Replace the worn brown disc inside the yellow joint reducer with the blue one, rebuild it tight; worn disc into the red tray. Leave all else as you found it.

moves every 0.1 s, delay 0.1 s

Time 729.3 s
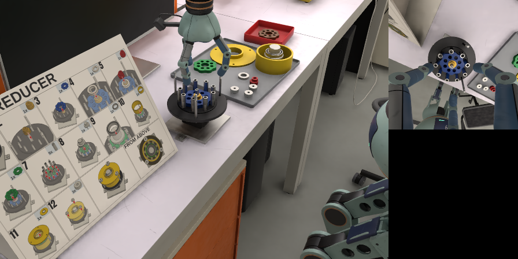C540 R503632467500600500554500584086t500449647i545525646m455525647e569514457

R505484509500490500500m511494500
R512488518500480500500t500512500i489494500m511494500
R517497527500471500500t500512500i490494500m511494500
R522501536500462500500t500508500i493496500m507496500
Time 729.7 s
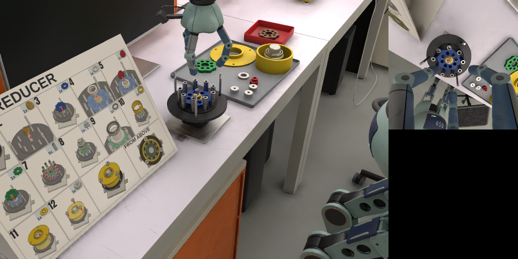C540 R505628471500600500540500592065t500460647i535520647m465520647e572511458

R525502540500457499500t500505499i495497499m505497499
R525503538500457499500t500504500i496498500m504498500
R522506534500461500500t500503499i497499499m503498499
R521512533501463500500t500506498i494496498m507496498
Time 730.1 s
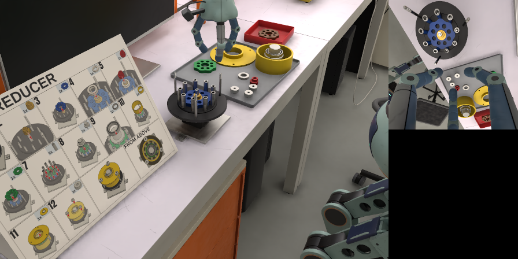C540 R515629487500600500482500598048t500469646i528516646m472516646e577509464

R521519534501462499500t500501500i499499500m501499500
R523525537500459499500t500503499i496497499m504498499
R525528541500455500500t500499501i501501501m499500501
R526528541501455500500t500503499i496498499m505498499
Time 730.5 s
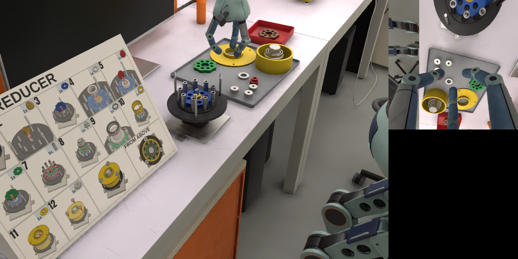C540 R524636502500600499431500572040t500472646i525514646m476514646e577512471

R525526538501457500500t500498501i501501501m498501501
R520527532501464500500
R515527524501473500500
R508524513501484500500
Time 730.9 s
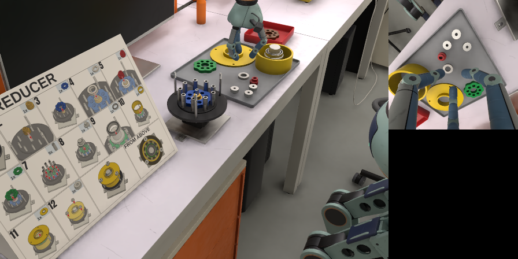C540 R535648519500600499402500518039t500472646i524514646m476514646e576519483

R503520505
R501512501500499500500
hold
hold
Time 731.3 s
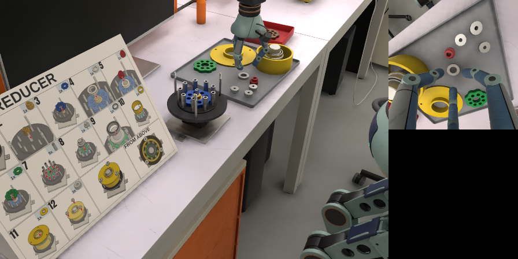C540 R537657523500600500400500504041t500471646i525514646m475514646e574524487

hold
R500511500
R500522501
R500524502
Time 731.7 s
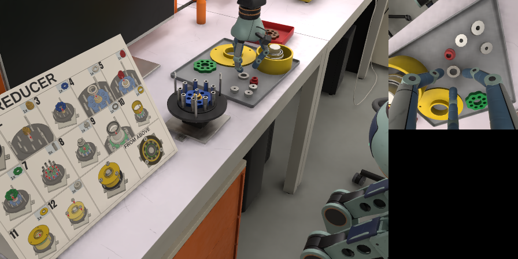C540 R537660523500600500400500504041t500471646i525514646m475514646e573525488

R500520501
R500511500
R500504499
hold
